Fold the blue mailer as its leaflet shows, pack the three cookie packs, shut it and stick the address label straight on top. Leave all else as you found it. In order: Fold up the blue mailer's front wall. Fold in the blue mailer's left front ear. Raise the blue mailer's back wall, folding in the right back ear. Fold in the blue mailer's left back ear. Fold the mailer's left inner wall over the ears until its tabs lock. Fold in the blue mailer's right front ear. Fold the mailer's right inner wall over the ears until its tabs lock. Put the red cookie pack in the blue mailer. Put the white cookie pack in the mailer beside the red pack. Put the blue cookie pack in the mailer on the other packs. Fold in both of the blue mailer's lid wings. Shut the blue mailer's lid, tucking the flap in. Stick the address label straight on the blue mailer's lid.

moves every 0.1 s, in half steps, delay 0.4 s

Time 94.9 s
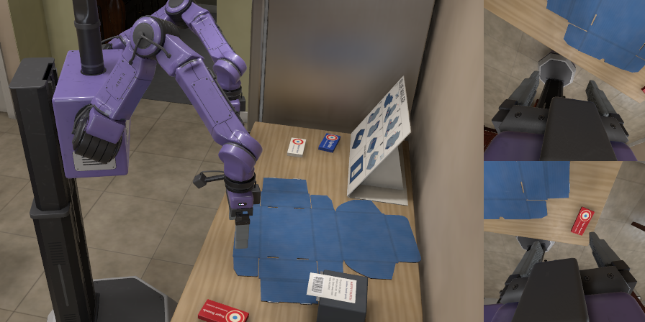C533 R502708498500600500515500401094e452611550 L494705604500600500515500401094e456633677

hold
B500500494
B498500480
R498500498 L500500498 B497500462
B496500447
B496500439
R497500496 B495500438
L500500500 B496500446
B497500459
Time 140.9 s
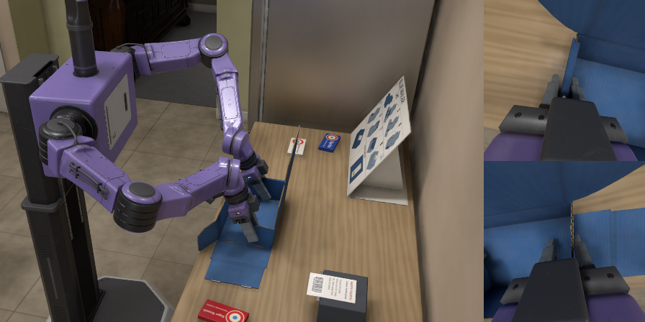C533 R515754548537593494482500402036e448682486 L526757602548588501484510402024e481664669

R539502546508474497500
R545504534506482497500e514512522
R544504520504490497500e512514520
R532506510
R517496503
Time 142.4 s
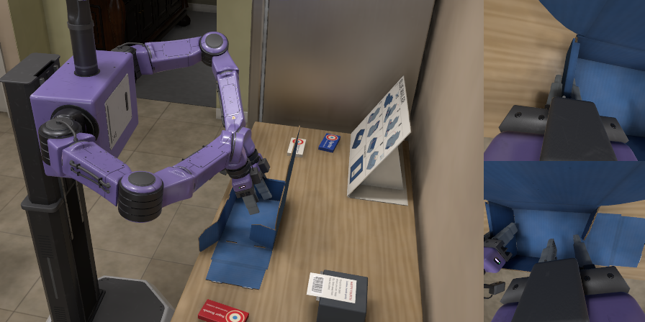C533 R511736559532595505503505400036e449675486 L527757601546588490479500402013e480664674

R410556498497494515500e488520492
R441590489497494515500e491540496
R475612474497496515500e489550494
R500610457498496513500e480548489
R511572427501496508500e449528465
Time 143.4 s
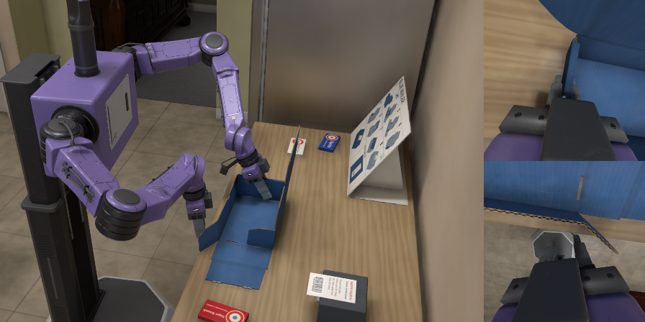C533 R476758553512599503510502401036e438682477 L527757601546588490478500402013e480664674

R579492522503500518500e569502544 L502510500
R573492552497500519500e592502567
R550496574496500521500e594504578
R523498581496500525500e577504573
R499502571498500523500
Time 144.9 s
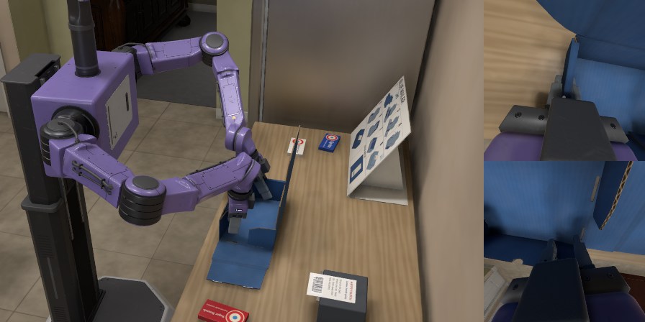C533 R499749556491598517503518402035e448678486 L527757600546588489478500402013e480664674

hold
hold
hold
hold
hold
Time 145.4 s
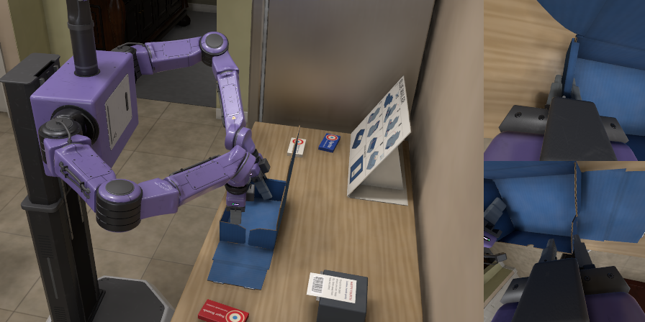C533 R501737549501596528494528404036e440674477 L527757601546588490479500402013e480664674

hold
R503498459508502499464 L502508502
R503496418514506497500 L502504502
R502494388520510496500e420510450
R501494386520510496500e419512456
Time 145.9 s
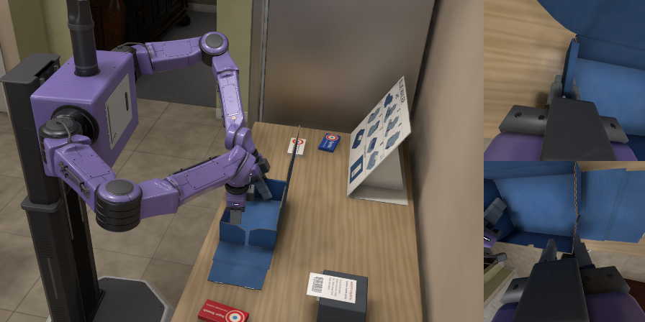C533 R501737549501596528494528404036e440674477 L527757601546588490479500402013e480664674

R502494388520510498500e429512466 L502504500493500497500
R502496392518510499500 L502504502486500499500
R499510394518510499500 L503506504480500500500
R494528399520510496500 L503506504478500502500
R489548406520508496500 L502506502482500499500
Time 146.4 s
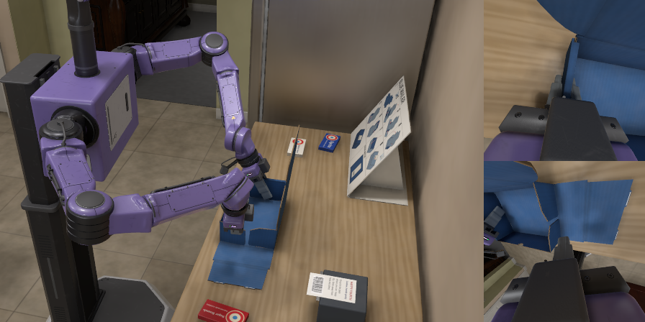C533 R501736528505592540490540409000e426676469 L527757601547588490479500402013e480664674

R487562421518508497500 L502504502486500499500e491516528
R494572467512506498500 L502504500491502498500
R505574513
R510568541 L502504500497500496500
R510554543
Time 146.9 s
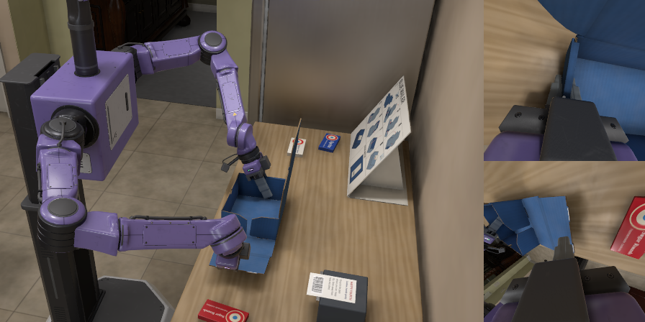C533 R500741504511584553484554418000e413677464 L527757601545587478480486403013e479665681

R507510535 L502506500505500495500
R505464528 L502506498515500493500
R508430531 L501504496523502490500
R507426537 L501504496524502489500
R507448529 L502504498519500490500
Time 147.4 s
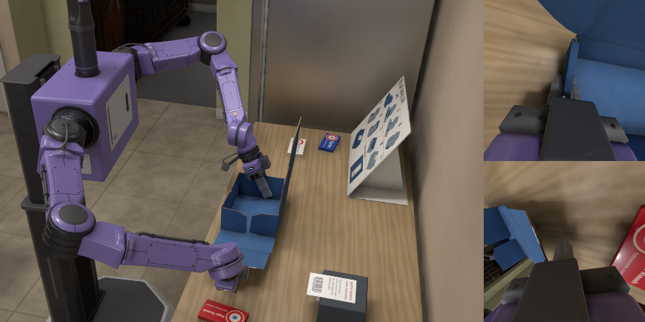C533 R500756508512582556483558420000e416682465 L527757601544587476480483404013e478666683

L502506500509500494500
R503496504500500502500
hold
L502504500
hold
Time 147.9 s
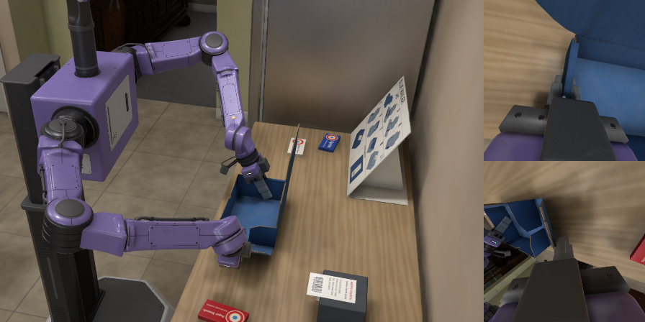C533 R502743514513582556483557420000e416679465 L527757601547588489479499402013e480664675

R500500498500500500540
R499498494500500500540
R502486510500500500540
R510464541500500500521e511502504
R515452572498500500500
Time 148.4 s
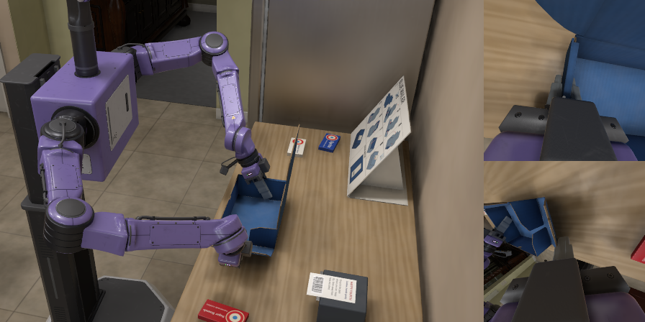C533 R502743515512582556483557420000e416678465 L527757601547588490479500402013e480664674

R518456586494500501500
R518468588490500502500
R519480582486500503500
R516494576482500503500
R515508568476500504500
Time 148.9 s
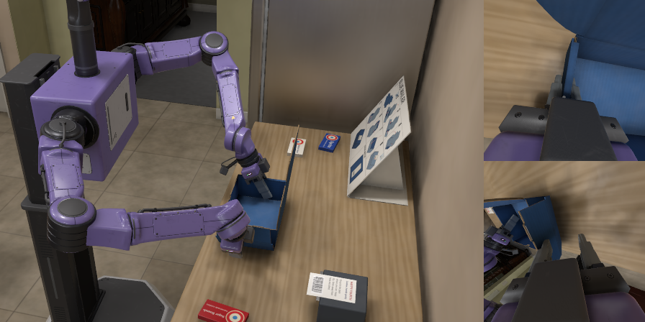C533 R504736522512582555483557420054e418678466 L527757601547588490479500402013e480664674

R512522557471500507500e566490539
R510534541465498508500e567492545
R506544523460500505500e557494542
R506548511457500500500e553490543
R507548503458502492500e540492539
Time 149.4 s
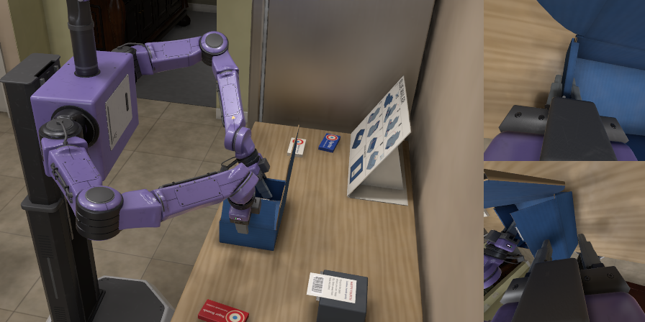C533 R508734541510590543481544412053e431675471 L527757601547588490478500402013e480664674

R509542496461502485500e532492529
R511542496465502478500e524500522
R512552500469504473500e523510524 Le500502500
R512554498470506471500e523514526
R514542489470506471500e521510525 L502504500e500506502
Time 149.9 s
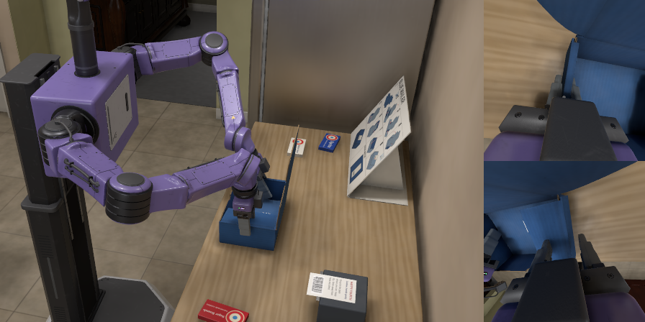C533 R509744545510599512479514403054e444673481 L527757601547588490479500402013e480664674

R517522481470508469500e518504521 Le501510504
R518514476470510469500e518504523
R515508481475508474500e513504516
Re508506511
hold
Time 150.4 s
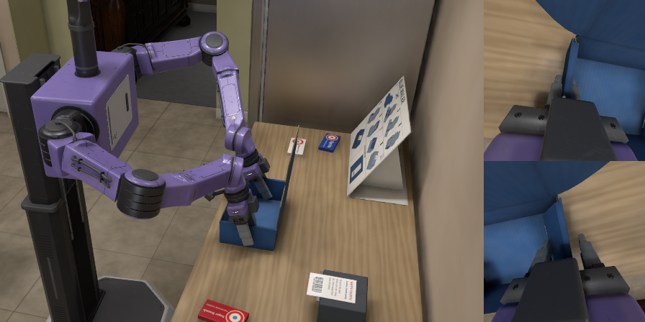C533 R512753544532594486476493403054e450674487 L527757601547588490479500402013e480664674

hold
R502504491498502498464
R502506491496502499500
R502506487
hold
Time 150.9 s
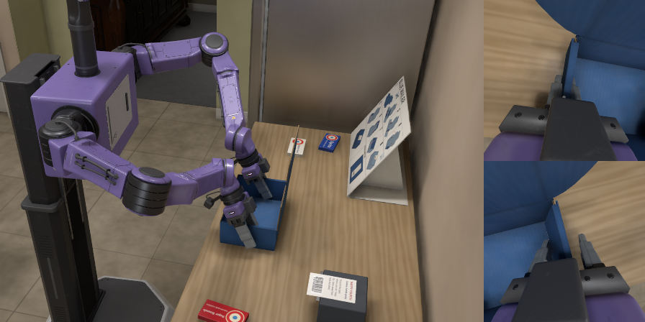C533 R514754542544586473471485406055e452675490 L527757601547588490479500402013e480664674

hold
R502510498
hold
R502510498496502503494
hold
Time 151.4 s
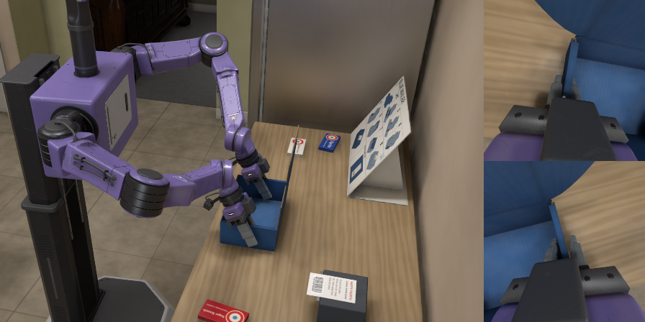C533 R515754541545585473471486405023e451675489 L527757600547588490479500402013e480665674

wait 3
R500518498
R499528496
R499538496
R499542496
R502536498
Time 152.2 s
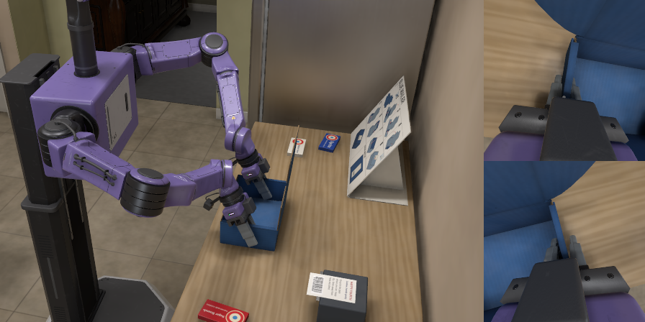C533 R515754541545585473471485405023e452675489 L527757600547588490479500402013e480665674

R502532498
hold
hold
R501528496
hold
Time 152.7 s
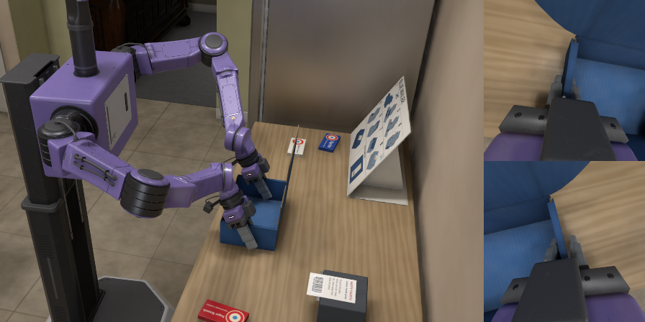C533 R515756541545585474472486405023e452676489 L527757601547588490479500402013e480665674

hold
R508508501504498497540 L506496499499500496540
R509486506509492494540 L504482499499498496540
R492450514509492494532 L488450502499498496540
R467418518503496495500 L465420507499500496519
R447398522e482456481 L445400510e475438539
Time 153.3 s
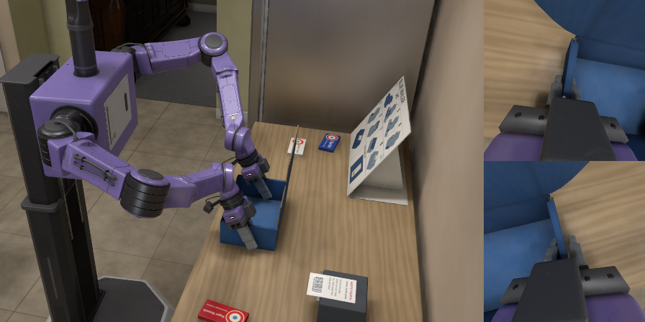C533 R514757541544586474472486405022e452676489 L527757601547588490479500402013e480665674

R446404514500502500500e480460481 L446404516500502500500e471444542
R458438471504504509500e459476463 L475438531505514503500e473470550
R475476421508506519500e435490443 L511478549509526506500e474496558
R482500389511508524500e419504434 L531500559512536510500e473512562
R483504383513510524500e416508440 L536504564512538510500e472514558
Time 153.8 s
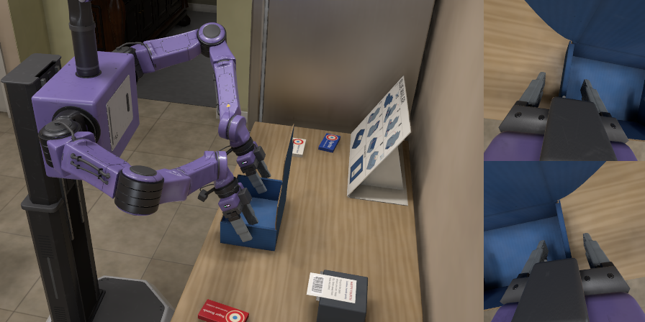C533 R510744544547586481476491403071e448669485 L522744602549587490480500402072e477656679

R481502384513510524500e420510450 L533502567512540508500e473512550
R481502386513508524500 L531500570514538508500e475514543
R481504386513508524500 L533500567514538508500
R483504385513508524500 L534502565512538508500
R483504383511510524500 L534504565512540508500
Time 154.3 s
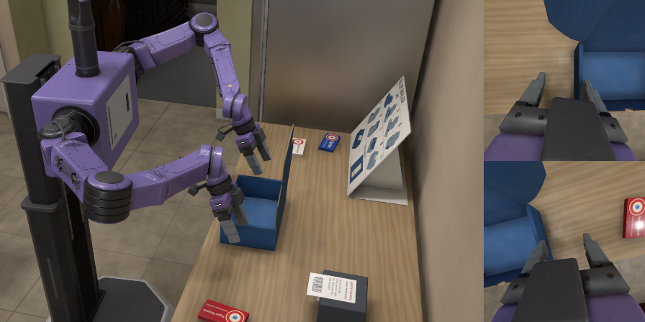C533 R503737528535592484472494404071e433667473 L523736613542590486460505408072e471654692

R481502386511510524500 L533502567512540508500
R481502386511508524500 L533502567514540508500
R482502393512508522500 L533502567514538508500e498518509
R489502429509506515500 L535502567514538508500e499520506
R494502467 L535502567512538508500
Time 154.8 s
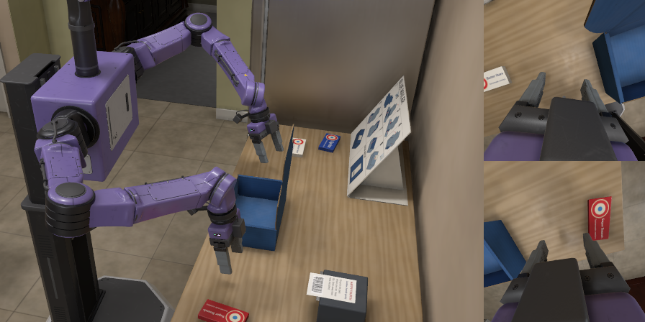C533 R498737500515599493466499406071e417669465 L531736629531594483433509427072e466657701

R499500494498500502500 L535502567512540508500
L533502569512540508500
L533500567514538508500
R500502500 L532502565514538508500
L532502565514538508500
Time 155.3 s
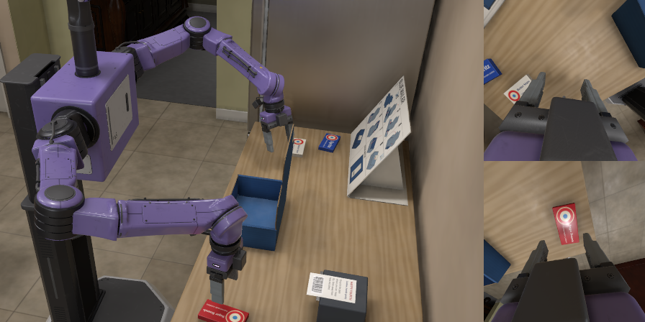C533 R495738480501600501462501408071e413669464 L539737645520597485412510453072e465661704

L532502565512538508500
L535500567512538508500e518522476
L535502567511538506500e525522471
L533502567514538508500e524520465
L532500563513536506500
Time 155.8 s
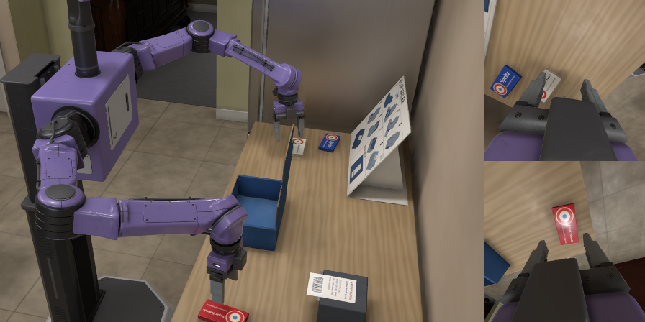C533 R495738480500600500462500408071e414669464 L547737661509599490401507484072e468663700

L520500541509526504500
hold
hold
hold
hold
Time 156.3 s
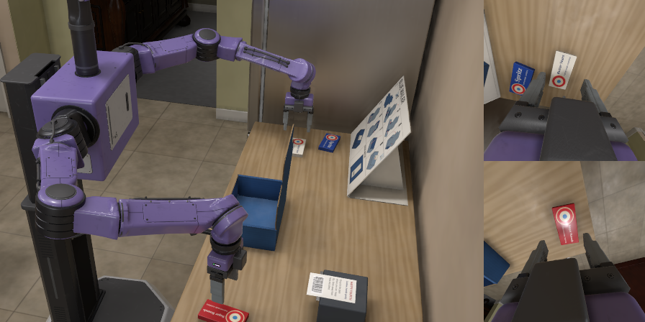C533 R495738480500600500462500408071e414669464 L555737677500600498401500516072e473668693

hold
R498498500
R496496499
hold
hold
R498500500
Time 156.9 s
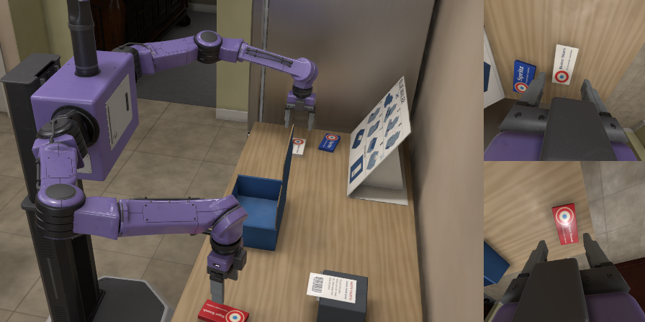C533 R495738480500600500462500408071e414669464 L556738679499600500402499521072e474669691

hold
hold
R500526498500498500512e504514499
R499554496
R499572496500496502500
R501572496500494500500 L502500500
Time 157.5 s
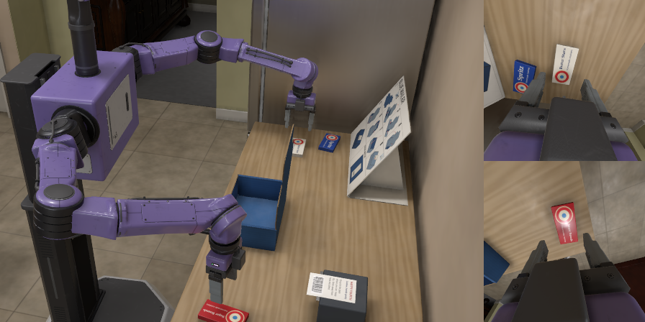C533 R494737480500600500462500408071e413669464 L556738679499600500402499521072e474669691

R499568496
R498562498
R500550500
R500538500
R500520500
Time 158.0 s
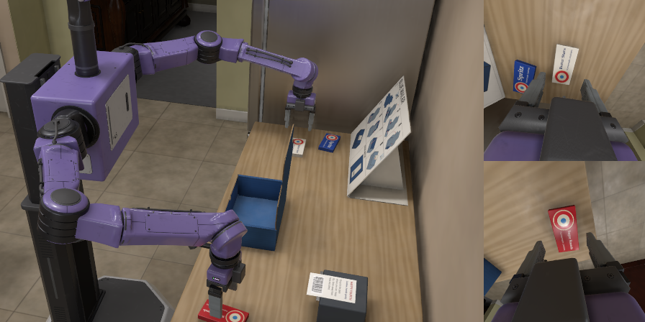C533 R494749479499600500464500407083e415672464 L556738679499600500402499521072e474669691

hold
hold
R500500500500500500461
hold
hold
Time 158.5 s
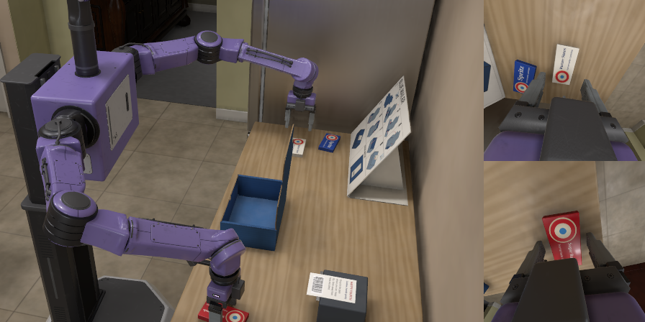C533 R494760479500600500465500406083e418674465 L556738679499600500402499521072e474669691

hold
R500498500
R500480500
R500456502
R502426510500498500500
